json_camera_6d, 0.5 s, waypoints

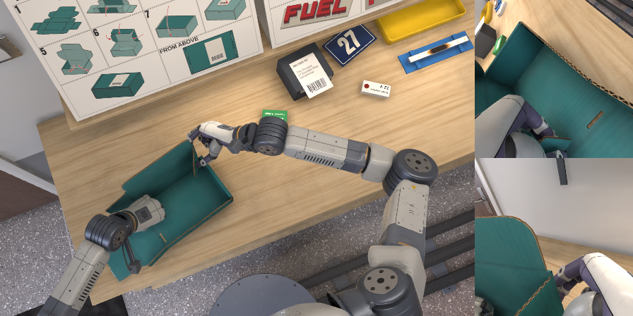R -108 -5 1220, -57 61 55, -63 -76 20, 24, tips 14 24 125, 24 63 126, 7 63 125, -10 40 66, -22 39 60. L -234 162 1316, -18 14 97, -86 46 -22, 0, tips 15 -38 124, 17 -51 125, 5 -49 123, -12 -46 120, -20 -46 107. Base. Camera 1332, -1 -24 -97
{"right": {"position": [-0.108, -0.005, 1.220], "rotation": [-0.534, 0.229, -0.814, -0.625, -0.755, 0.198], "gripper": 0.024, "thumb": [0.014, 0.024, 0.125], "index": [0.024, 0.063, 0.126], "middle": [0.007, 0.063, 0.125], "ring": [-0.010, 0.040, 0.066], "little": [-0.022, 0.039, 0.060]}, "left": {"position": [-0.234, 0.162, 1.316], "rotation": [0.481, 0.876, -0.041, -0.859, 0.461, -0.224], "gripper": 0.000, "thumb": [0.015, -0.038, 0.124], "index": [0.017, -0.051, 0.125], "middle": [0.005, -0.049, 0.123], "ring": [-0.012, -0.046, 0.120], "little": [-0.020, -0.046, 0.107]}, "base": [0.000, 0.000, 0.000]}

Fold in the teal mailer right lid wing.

{"right": {"position": [-0.123, -0.001, 1.222], "rotation": [-0.516, 0.240, -0.822, -0.653, -0.731, 0.197], "gripper": 0.000, "thumb": [0.019, 0.061, 0.110], "index": [0.021, 0.044, 0.118], "middle": [0.005, 0.047, 0.117], "ring": [-0.010, 0.040, 0.063], "little": [-0.020, 0.039, 0.056]}, "left": {"position": [-0.237, 0.169, 1.334], "rotation": [0.486, 0.870, -0.081, -0.857, 0.456, -0.240], "gripper": 0.000, "thumb": [0.019, -0.066, 0.111], "index": [0.020, -0.036, 0.118], "middle": [0.005, -0.046, 0.121], "ring": [-0.012, -0.046, 0.120], "little": [-0.027, -0.047, 0.108]}, "base": [0.000, 0.000, 0.000]}
